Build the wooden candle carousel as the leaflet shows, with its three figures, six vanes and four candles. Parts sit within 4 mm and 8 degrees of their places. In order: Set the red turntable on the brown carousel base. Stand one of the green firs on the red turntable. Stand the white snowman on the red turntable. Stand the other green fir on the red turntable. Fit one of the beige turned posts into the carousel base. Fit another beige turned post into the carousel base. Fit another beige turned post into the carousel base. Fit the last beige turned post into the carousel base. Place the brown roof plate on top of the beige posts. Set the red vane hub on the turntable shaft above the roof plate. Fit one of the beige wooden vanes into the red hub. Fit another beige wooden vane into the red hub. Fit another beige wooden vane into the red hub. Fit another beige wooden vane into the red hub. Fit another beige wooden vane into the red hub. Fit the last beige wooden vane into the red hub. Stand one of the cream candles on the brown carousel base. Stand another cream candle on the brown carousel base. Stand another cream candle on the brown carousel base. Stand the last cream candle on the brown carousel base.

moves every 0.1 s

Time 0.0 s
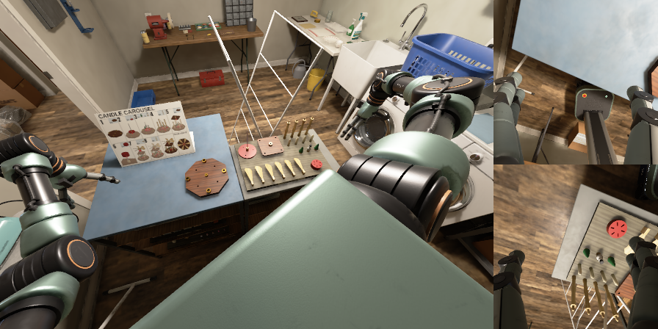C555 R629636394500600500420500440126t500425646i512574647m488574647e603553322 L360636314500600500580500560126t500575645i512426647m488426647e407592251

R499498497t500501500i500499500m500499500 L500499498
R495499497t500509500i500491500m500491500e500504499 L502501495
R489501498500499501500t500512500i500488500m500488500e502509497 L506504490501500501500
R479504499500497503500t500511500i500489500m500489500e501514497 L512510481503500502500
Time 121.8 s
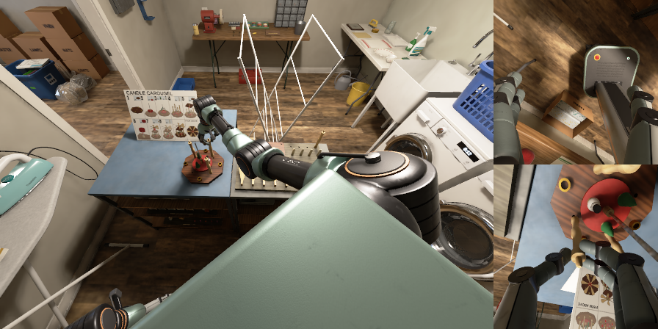C555 R452655395488598515412496453008t500488645i512513646m488513647e506598322 L421667226496600498581504558126t500575645i512426647m488426647e467618161

hold
R502499500
hold
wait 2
R500500499500500499500
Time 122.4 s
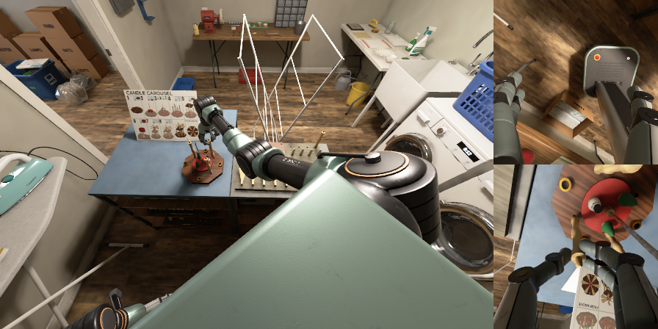C555 R453655395488598515412496453008t500488645i512513646m488513647e507598322 L421667226496600498581504558126t500575645i512426647m488426647e467618161

R500500499500500498500
R500500499
R501501499
R501502499
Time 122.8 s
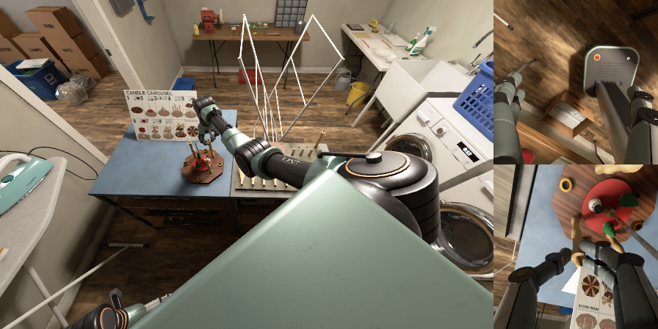C555 R452656395489598515412497453008t500488645i512513646m488513647e506597322 L421667226496600498581504558126t500575645i512426647m488426647e467618161

hold
R501499499
hold
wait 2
R500500499
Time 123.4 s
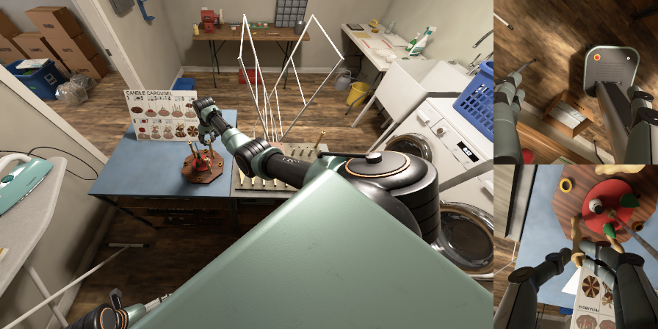C555 R452656395489598515412497453008t500488645i512513646m488513647e506597322 L421667226496600498581504558126t500575645i512426647m488426647e467618161

hold
R500500499
R501500499
R501501499
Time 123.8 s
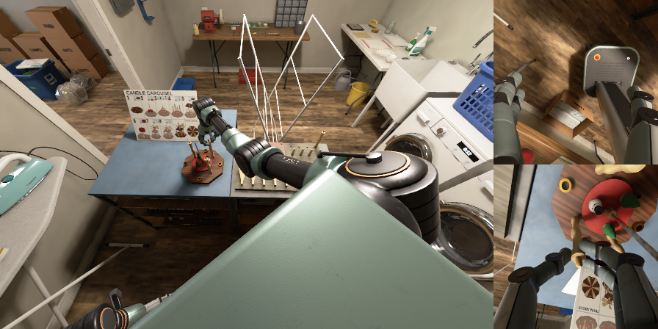C555 R452657395489598515412497453008t500488645i512513646m488513647e506596322 L421667226496600498581504558126t500575645i512426647m488426647e467618161

R501502499
R501502499
hold
hold
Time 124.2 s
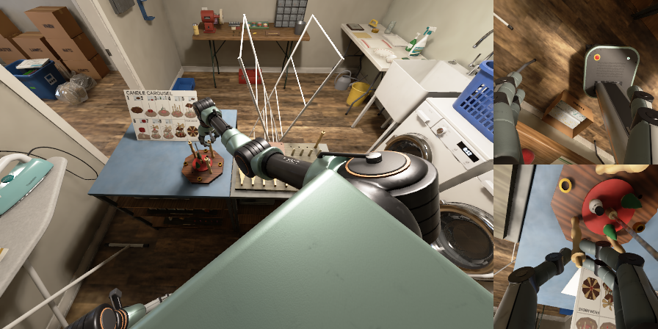C555 R452658395489598515412497453008t500488645i512513646m488513647e506596322 L421667226496600498581504558126t500575645i512426647m488426647e467618161

R501499499
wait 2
R501501499
R501504499
R501505499
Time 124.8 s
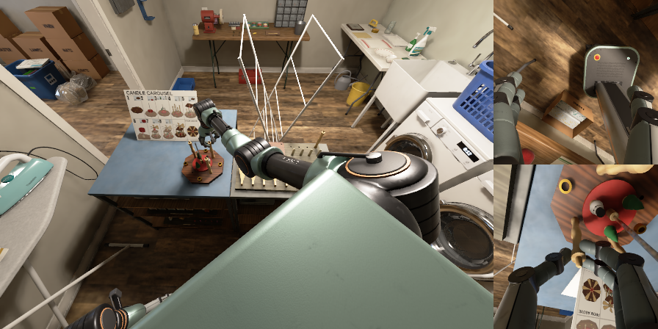C555 R452660395489598515412497453008t500488645i512513646m488513647e506596322 L421667226496600498581504558126t500575645i512426647m488426647e467618161

R500504500
hold
R501500499
hold
hold
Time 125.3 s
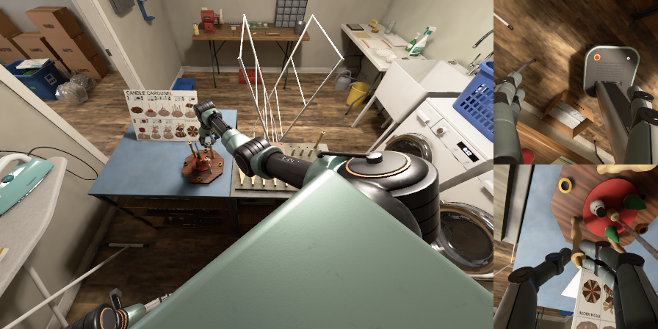C555 R452660395489598515412497453008t500488645i512513646m488513646e505596323 L421667226496600498581504558126t500575645i512426647m488426647e467618161

Rt500504499i500497499m500497499
Rt500500501i500499500m500499500
Rt500498500i500502500m500501500
Rt500497500i500503500m500503500
Rt500497499i500504500m500504500
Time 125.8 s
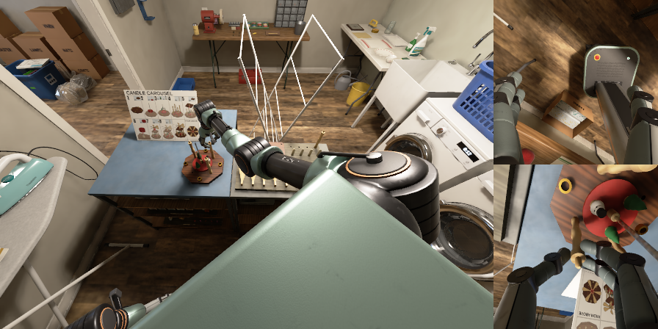C555 R452661395489598515412497453012t500485646i512514646m488514647e505596322 L421667226496600498581504558126t500575645i512426647m488426647e467618161

Rt500493499i500507500m500507500
Ri500505501m500505500
Rt500496500
Ri500501500
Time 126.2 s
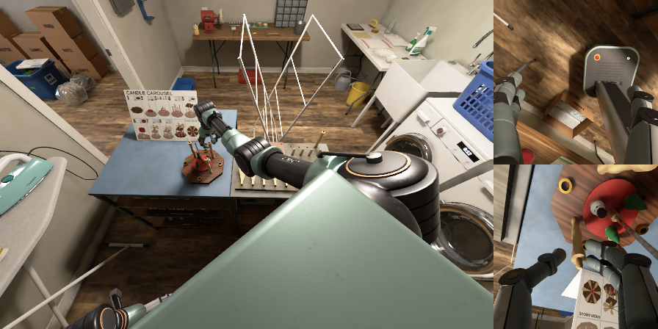C555 R452661395489598515412497453025t500479645i512520647m488520647e505596322 L421667226496600498581504558126t500575645i512426647m488426647e467618161

hold
R501497499
R501495498
R501491498
R502486497
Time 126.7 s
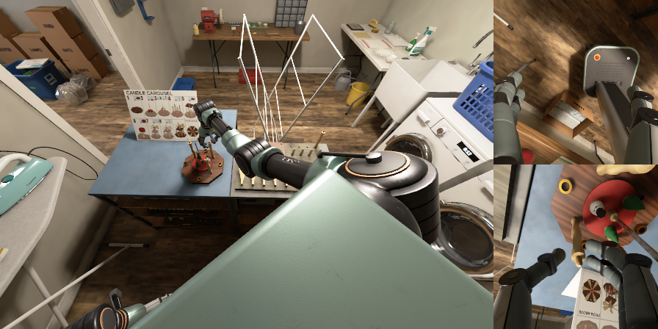C555 R452659395489598515412497453025t500479645i512520646m488520647e506597322 L421667226496600498581504558126t500575645i512426647m488426647e467618161

R503482497
R506481497500501500500
R510482499499503501500
R515485501498505501500
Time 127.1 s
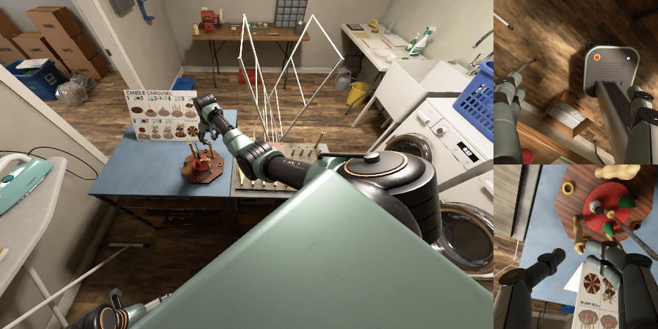C555 R455652394489598515411497455025t500479645i512520646m488520647e508599321 L421667226497600498581504558126t500575645i512426647m488426647e467618161

R522488503497507501500
R529490504497508501500
R535492505496509501500
R540494506496510500500
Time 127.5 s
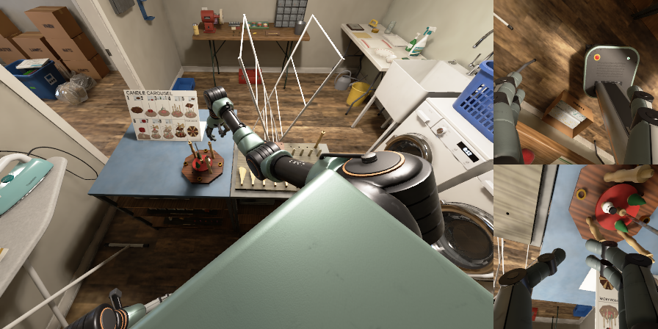C555 R466647396489599511406494466025t500479645i512520646m488520647e516602323 L421667226497600498581504558126t500575645i512426647m488426647e467618161

R545496507497511499500t500498500i500502500m500502500
R550496507497512498500
R554497507497512498500
R554498508498512498500
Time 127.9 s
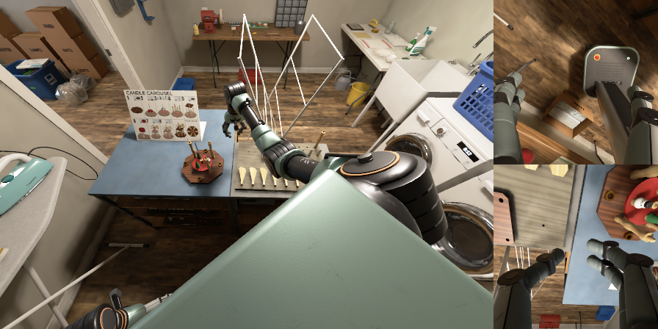C555 R488646399493599508402494483028t500477645i512522646m488522647e530604326 L421667226497600498581504558126t500575645i512426647m488426647e467618161

R554498508498512498500
R554498507498512497500
R553498506499512497500
R553498506499512497500
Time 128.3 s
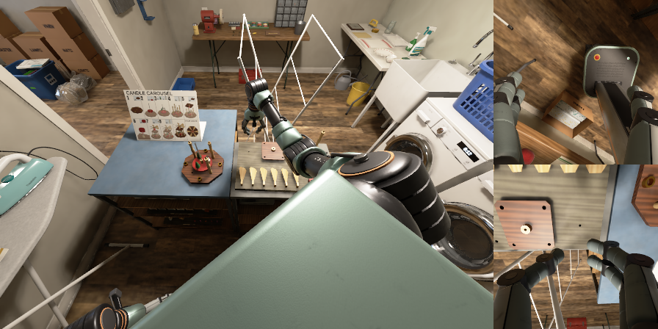C555 R511646402498600507400498502028t500477645i512522646m488522647e546604328 L421667226496600498581504558126t500575645i512426647m488426647e467618161

R552498506499512498500
R554498506500513497500
R555498506500512497500
R553498506500512498500
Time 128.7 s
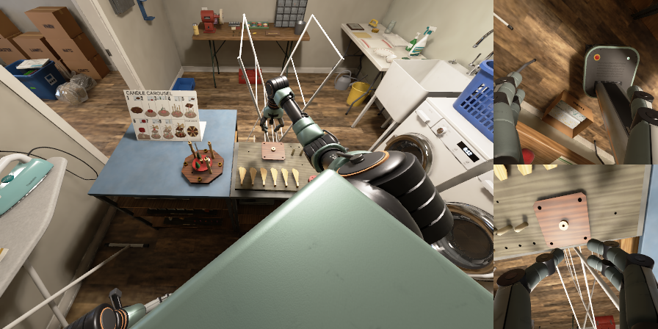C555 R534645405503600506402502519029t500477645i512522646m488522647e562600329 L421667226496600498581504558126t500575645i512426647m488426647e467618161

R554497506501513497500
R553497505501513497500
R554497504501513498500
R555498504502513498500
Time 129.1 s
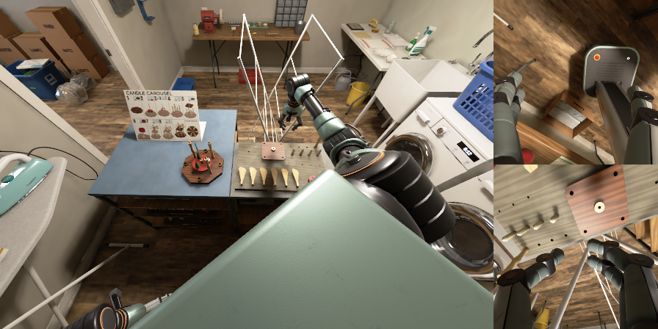C555 R558645408507600506408505538029t500477645i512522646m488522647e575593328 L421667226496600498581504558126t500575645i512426647m488426647e467618161

R554497504503513498500
R552497504503513498500
R550498504503513498500
R548499503504513498500
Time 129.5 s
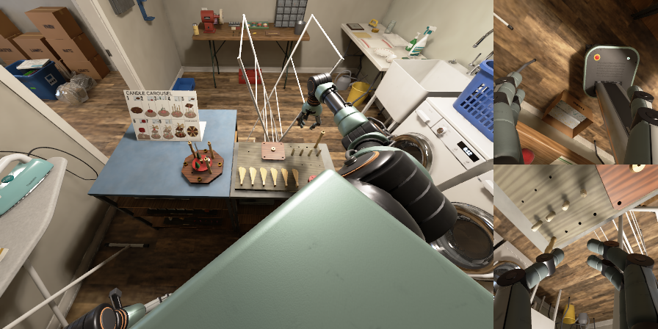C555 R581645410512599508417505556029t500477645i512522646m488522647e585586327 L421667226496600498581504558126t500575645i512426647m488426647e466618161

R543499502504512499500
R538500502504511499500
R532501502504510499500
R525502501504508500500
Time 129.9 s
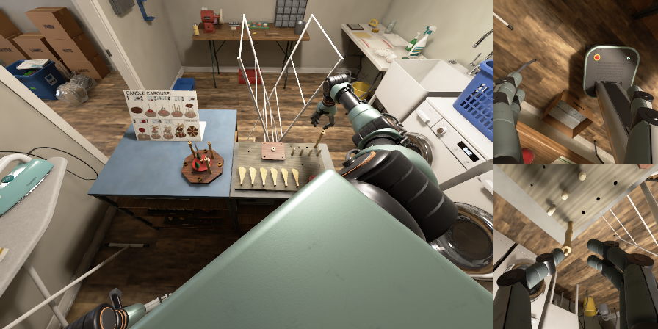C555 R598645412514598511428503570029t500477645i512522646m488522647e590581326 L421667226496600498581504558126t500575645i512426647m488426647e466618161

R519505501504506500500
R513508500502504500500
R507509500501502500500
R502507500
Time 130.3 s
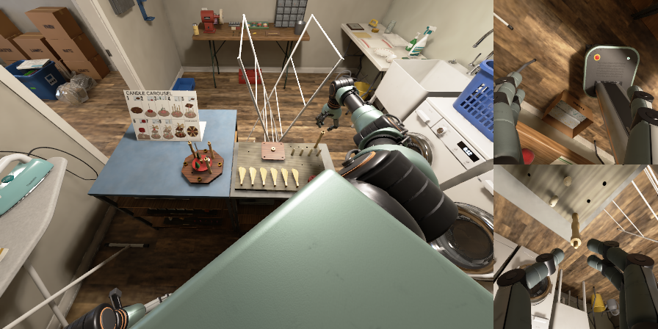C555 R604649412515598514433500574029t500477645i512522646m488522647e590581326 L421667226496600498581504558126t500575645i512426647m488426647e466618161

R500504500
hold
hold
hold
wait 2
